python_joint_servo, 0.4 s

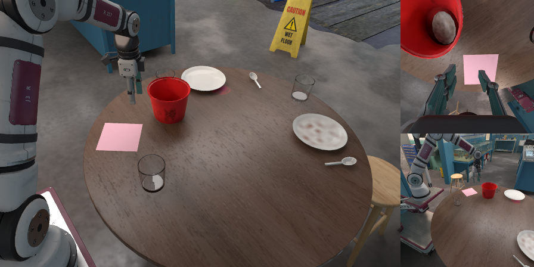R joints -47 33 -13 91 9 56 71, 770 338 151, 1 1 -100, -65 -76 -1, 48. Torso joints 297. Camera 410 -423 758, 48 54 -69, 78 -62 5
arm.servo_j([-0.814, 0.568, -0.231, 1.595, 0.153, 0.984, 1.238])
arm.gripper.move(0.048)
torso.move(0.297)

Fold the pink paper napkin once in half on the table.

arm.servo_j([-0.922, 0.487, -0.215, 1.852, 0.138, 0.810, 1.317])
arm.gripper.move(0.038)
